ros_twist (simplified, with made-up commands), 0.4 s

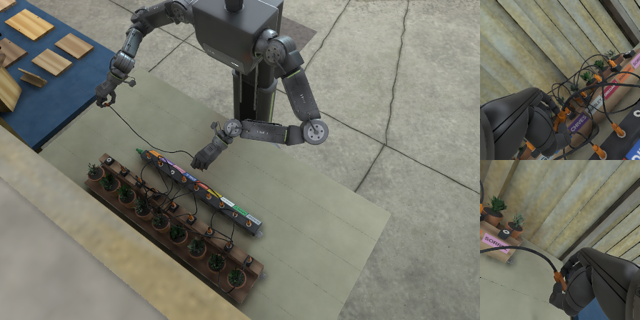R 490 -350 180, 27 -3 -96, 93 -26 27, 3, tips 14 28 90, 15 49 91, 5 38 53, -9 36 47, -18 35 43. L 496 149 180, 44 -11 -89, -88 17 -45, 4, tips 15 -27 90, 16 -49 92, 6 -38 53, -9 -36 47, -18 -35 43. Base. Camera 913 634 1314, -41 -29 -87, -58 82 0

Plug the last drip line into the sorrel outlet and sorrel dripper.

right_twist: {linear: {x: 0.019, y: 0.008, z: 0.034}, angular: {x: 0.19, y: -0.07, z: -0.10}}
right_gripper: {position: 0.000}
right_thumb: {thumb_x: 0.000, thumb_y: 0.000, thumb_z: 0.000}
right_index: {index_x: 0.000, index_y: 0.000, index_z: 0.000}
right_middle: {middle_x: 0.000, middle_y: 0.000, middle_z: 0.000}
right_ring: {ring_x: 0.000, ring_y: 0.000, ring_z: 0.000}
right_little: {little_x: 0.000, little_y: 0.000, little_z: 0.000}
left_twist: {linear: {x: 0.018, y: -0.009, z: 0.033}, angular: {x: -0.22, y: 0.01, z: 0.15}}
left_gripper: {position: 0.000}
left_thumb: {thumb_x: 0.000, thumb_y: 0.000, thumb_z: 0.000}
left_index: {index_x: 0.000, index_y: 0.000, index_z: 0.000}
left_middle: {middle_x: 0.000, middle_y: 0.000, middle_z: 0.000}
left_ring: {ring_x: 0.000, ring_y: 0.000, ring_z: 0.000}
left_little: {little_x: 0.000, little_y: 0.000, little_z: 0.000}
cmd_vel: {linear: {x: 0.000, y: 0.000}, angular: {z: 0.000}}
